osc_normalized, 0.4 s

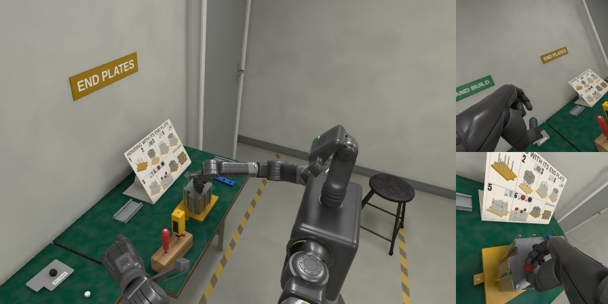R 560 -317 130, 1 1 -100, 70 -71 0, 11, tips 14 34 124, 24 60 125, 5 60 125, -10 43 56, -22 42 51. L 447 342 447, 44 -49 -75, -74 27 -61, 7, tips 18 -31 106, 18 -63 108, 6 -44 74, -10 -40 66, -21 -39 60. Base. Camera 39 782 1138, 28 -79 -54, -93 -37 7

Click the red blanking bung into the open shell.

[0.009, 0.000, 0.055, 0.000, 0.000, 0.000, 0.99, -0.024, -0.149, 0.069, 0.013, 0.071, 0.031, 0.002, 0.061, 0.032, 0.000, 0.000, 0.000, 0.000, 0.000, 0.000, 0.014, -0.002, -0.005, 0.000, 0.000, 0.000, 0.85, 0.000, 0.000, 0.000, 0.000, 0.000, 0.000, 0.000, 0.000, 0.000, 0.000, 0.000, 0.000, 0.000, 0.000, 0.000, 0.000, 0.000, 0.000]
